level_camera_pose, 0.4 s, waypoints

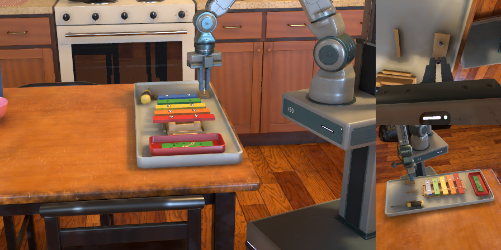R 51 566 1837, -1 100 0, 94 1 33, 10. Camera 630, 0 36 93, 100 1 0
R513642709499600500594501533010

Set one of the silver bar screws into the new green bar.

R509629704500600500584500555000
